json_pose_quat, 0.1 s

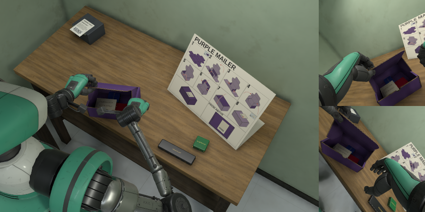R 418 -150 952, 4 1 -100, 98 21 4, 56, tips 15 12 124, 21 82 125, 4 82 125, -12 83 122, -28 85 109. L 442 33 1018, 49 -16 -86, -87 -9 -48, 0, tips 16 -47 122, 20 -59 123, 4 -59 124, -12 -57 121, -28 -58 110. Base. Camera -190 -500 2103, 50 20 -84, 37 -93 0
{"right": {"position": [0.418, -0.150, 0.952], "rotation": [0.013, 0.630, 0.776, 0.016], "gripper": 0.056, "thumb": [0.015, 0.012, 0.124], "index": [0.021, 0.082, 0.125], "middle": [0.004, 0.082, 0.125], "ring": [-0.012, 0.083, 0.122], "little": [-0.028, 0.085, 0.109]}, "left": {"position": [0.442, 0.033, 1.018], "rotation": [0.114, -0.697, 0.666, -0.241], "gripper": 0.000, "thumb": [0.016, -0.047, 0.122], "index": [0.020, -0.059, 0.123], "middle": [0.004, -0.059, 0.124], "ring": [-0.012, -0.057, 0.121], "little": [-0.028, -0.058, 0.110]}, "base": [0.000, 0.000, 0.000]}

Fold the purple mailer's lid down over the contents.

{"right": {"position": [0.433, -0.143, 0.969], "rotation": [-0.002, 0.647, 0.762, -0.005], "gripper": 0.064, "thumb": [0.015, 0.007, 0.124], "index": [0.021, 0.086, 0.126], "middle": [0.004, 0.087, 0.125], "ring": [-0.013, 0.087, 0.122], "little": [-0.027, 0.089, 0.109]}, "left": {"position": [0.432, 0.034, 1.000], "rotation": [0.135, -0.689, 0.661, -0.263], "thumb": [0.018, -0.080, 0.101], "index": [0.020, -0.040, 0.116], "middle": [0.005, -0.045, 0.118], "ring": [-0.012, -0.053, 0.119]}}
